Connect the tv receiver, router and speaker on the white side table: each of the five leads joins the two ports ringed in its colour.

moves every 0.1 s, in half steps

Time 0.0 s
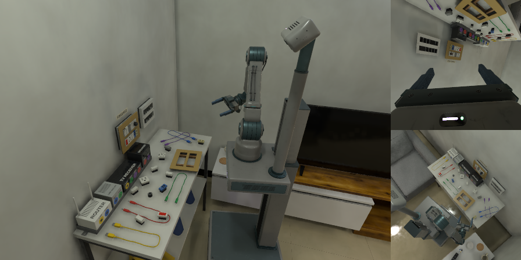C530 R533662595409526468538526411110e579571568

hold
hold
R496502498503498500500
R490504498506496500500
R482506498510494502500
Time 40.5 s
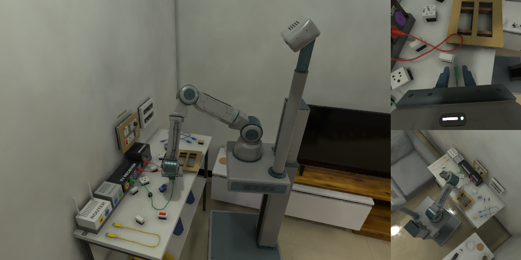C530 R470727512497579561600500505032e490610526

R501500501500500500500
hold
hold
R500520500503498500500e495510480
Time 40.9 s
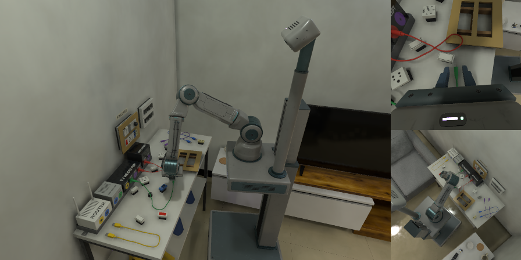C530 R470728512497579561600500505032e490610526

R499540501503498500492e495514453
R497544500503498500500e496512443
R499534501e497508453
R500520503e498504474
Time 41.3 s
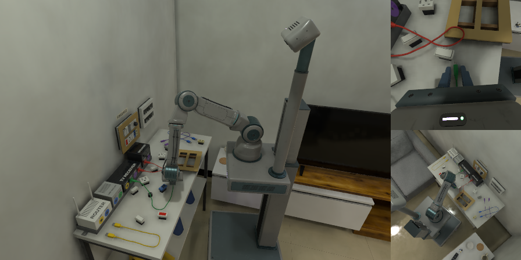C530 R470736512496578563600500506024e489613516

hold
hold
R500500500500500500496
hold
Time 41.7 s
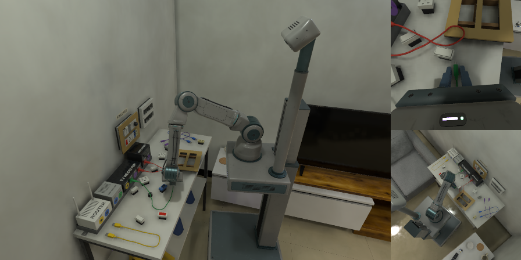C530 R469736512496578563600500506020e489613515

hold
hold
R501500501500500500481
hold
hold
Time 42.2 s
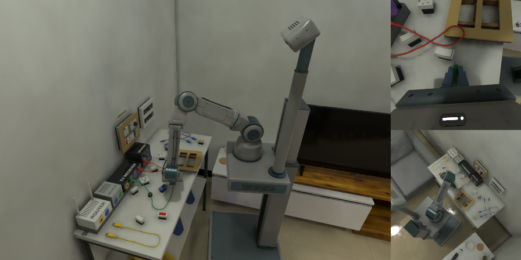C530 R470736513496578563600500506011e489613515

R500500500
hold
R500500494
R502498490
R500498489
R500496489
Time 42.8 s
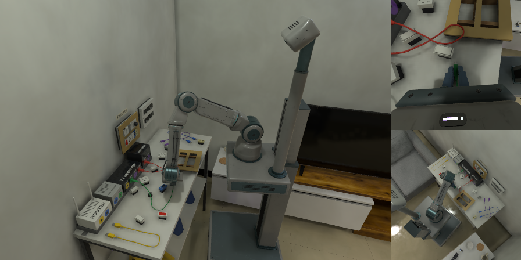C530 R470736511496578563600500506011e489613514

R502490493
R500478497
R500462500
R499452501
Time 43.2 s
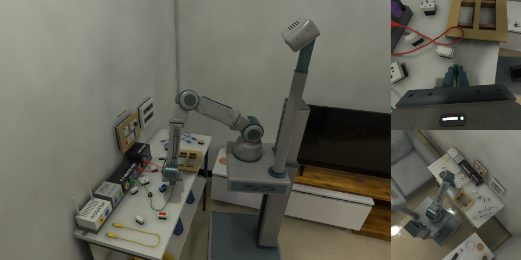C530 R470732510496578563600500506011e491610514

R501468501
R500488500
hold
hold
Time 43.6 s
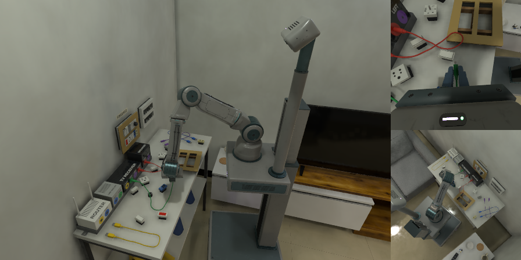C530 R470727510496578563600500506011e492606515

R497472497500488500500
R490448493500476500500
R475452479499468501500
R460474466500464500500e512486495
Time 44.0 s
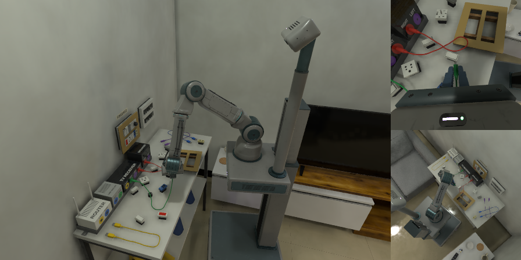C530 R467720508487578561598500521011e497600514

R449492454500462500500e499504490
R445500450500462500500
R444502448499460501500
R444502448499460501500
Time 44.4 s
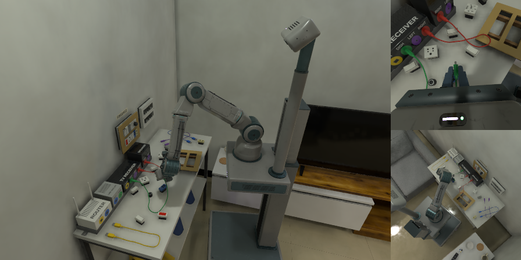C530 R456719498470578555588500548011e496601511

R444500448500460500500
R444502448500462500500
R444502448497462500500
R444502448497462500500e492514500
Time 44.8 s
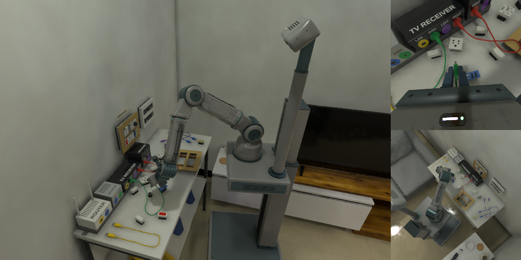C530 R444719486456579544571500570011e495604509

R445500450499460501500e490516501
R445502450500460500500
R445502447500460500500
R444504448499462501500
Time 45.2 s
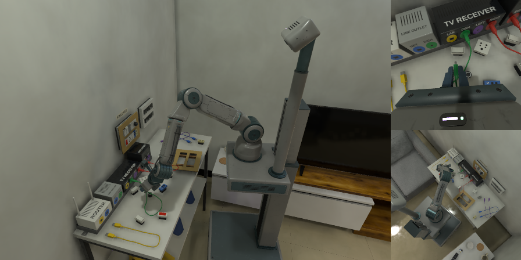C530 R432720475446579530548500588011e493607508

R441514457499464501500
R439524469500468500500
R442526488500478500500
R453522503499490501500
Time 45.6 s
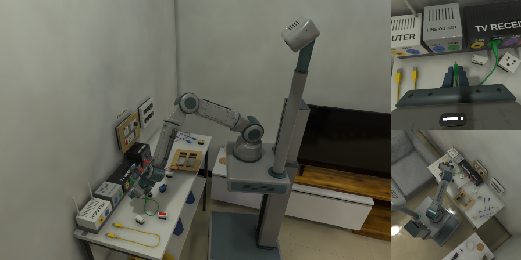C530 R419724468441579517527500596011e489614508

R471512507
R487504507
R497500503
hold
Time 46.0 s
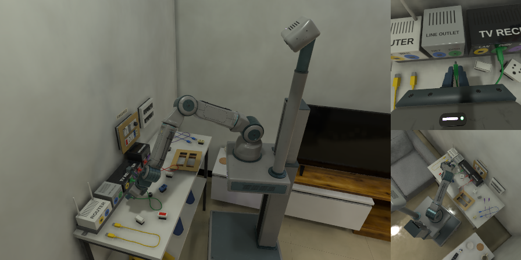C530 R415726470440579516526500597011e488616509

hold
R500500500
hold
hold
R494498503500498500500
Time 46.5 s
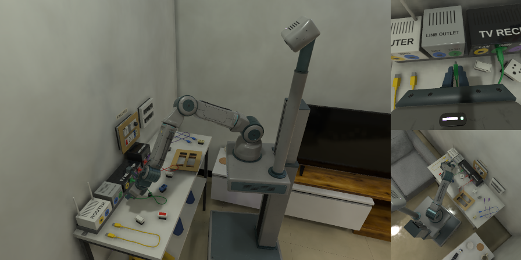C530 R415726469440579516526500597011e488616509

R488498505
R484498506
R484498504
R486498505
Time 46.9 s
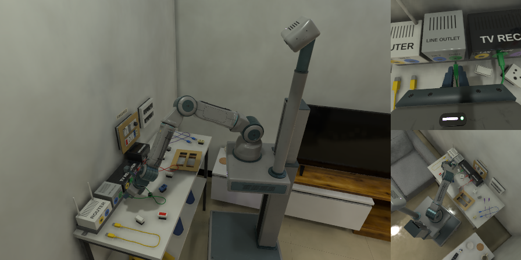C530 R412725470440579515525500597011e488617510

R487498504
R487498504
R487500504
R487500504
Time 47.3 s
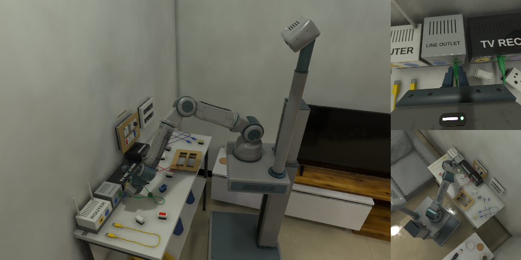C530 R410725471440579515525500597011e487618510

R487500504
R484500504
R480500505
R477500505
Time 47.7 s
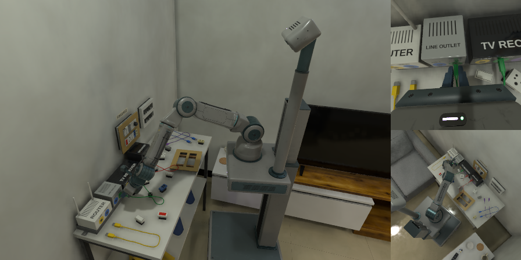C530 R409725471441579515525500597011e487619510

R474500508
R477500505
R479500506
R487500504
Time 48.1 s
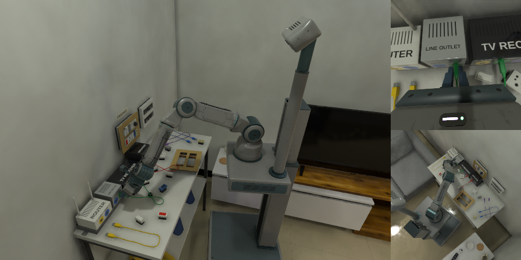C530 R408725472441580515525500597011e486620510

R496500501
R501500501
R506500500e500500506
R506500500e498502504
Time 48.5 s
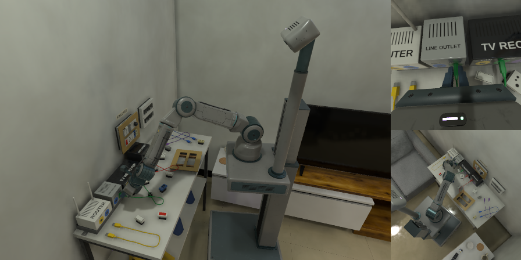C530 R408725472440578515525501597011e487619511

hold
hold
hold
R503500500501500499515
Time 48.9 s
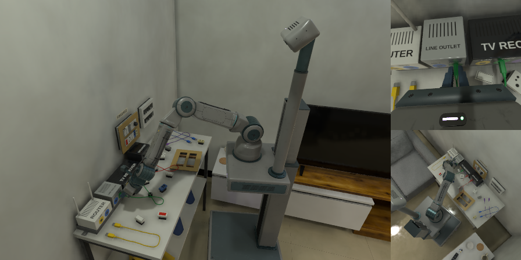C530 R408725472440578515525501597014e486619511

R503496497
R508482485500500500500
R515470467500500503500
R514474438501500504500
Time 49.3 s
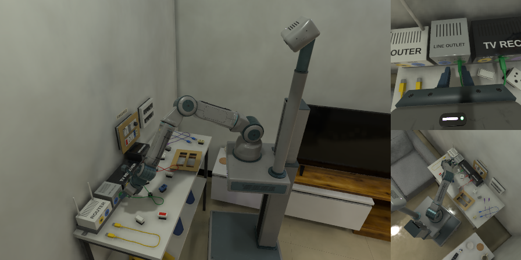C530 R410721467439578515524500597026e488617509

R506490412501500507505
R499506400501500507500
R498512401501500507500
R499524411503500506500
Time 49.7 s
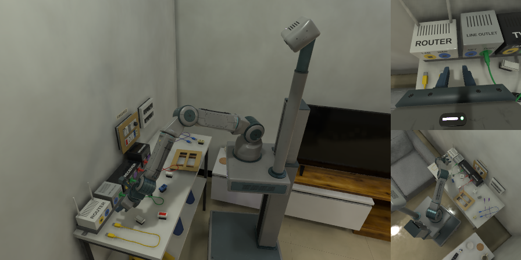C530 R410722446435574516524501597031e489623495

R499536422503498506500e499564443
R498540445
R498534469
R501522486
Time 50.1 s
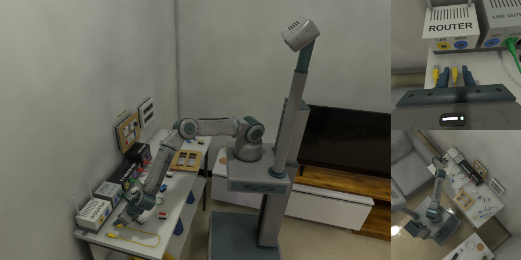C530 R410730435434573516524500597031e489635486

R499512493
hold
R500502500
hold
R500500500
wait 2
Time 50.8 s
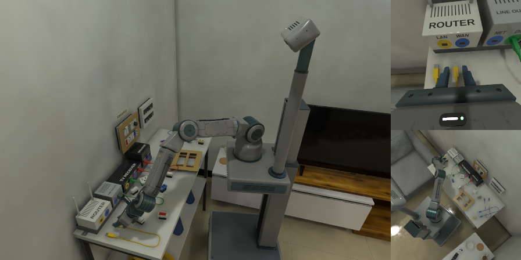C530 R410731435434573516524500597031e489636485

R500510500500500500497
R499520499
R499524499
R499518499
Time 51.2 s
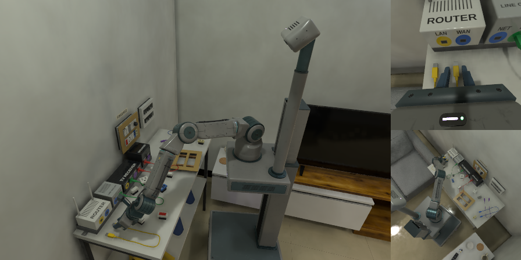C530 R410735435434573516524500597028e489639484

R500510500
hold
R499500501500500500497
R499500501500500500493
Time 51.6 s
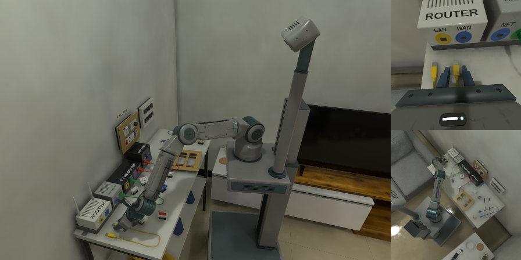C530 R410736435434573516524500597025e489640484

hold
R501500501500500500479
hold
R500500500
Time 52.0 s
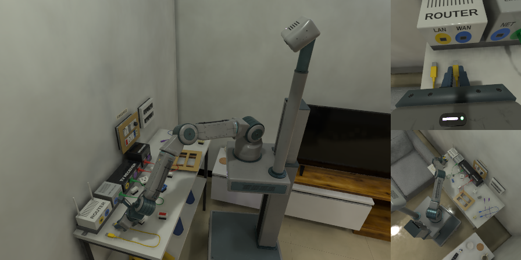C530 R410736435434573516524500597014e489640484

hold
R500498500
R500488500
R500476500
R501460501
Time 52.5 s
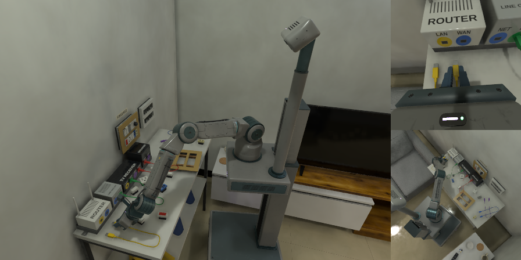C530 R410733435434573516524500597014e489638484

R501454501
R500466500
hold
hold
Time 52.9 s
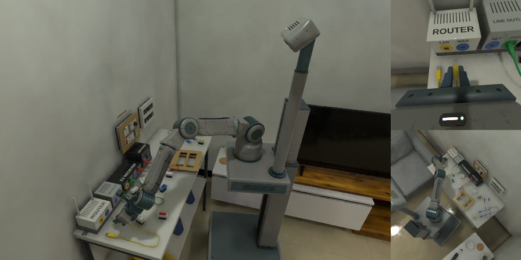C530 R410727435434573516524500597014e489634485

hold
R497474514
R493446528
R490422539e501440543
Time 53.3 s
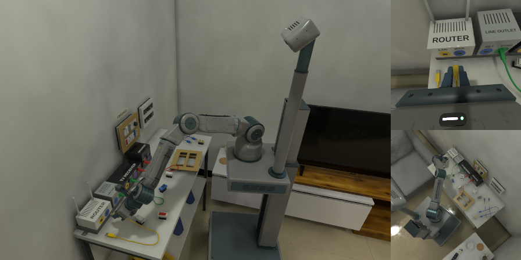C530 R409720438434573516524500597014e490629488

R493424534499502499500e504446540
R503466492e504486502
R515518445500502497500e504532461
R509554434501502499500e499564446
